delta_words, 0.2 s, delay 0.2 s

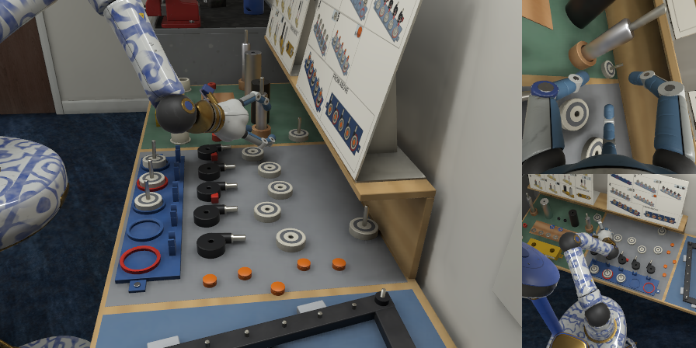R 6 410 965, 63 37 68, 76 -47 -45, 66, tips 0 -41 147, 35 21 146, -35 20 146. Base. Camera 479, 1 49 87, 100 -1 0

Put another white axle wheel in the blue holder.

R right 73 down 18 away 34 tipaway 1 ccw 26 tipright 1 open 1t500499500i500500500m500500500 B500500500
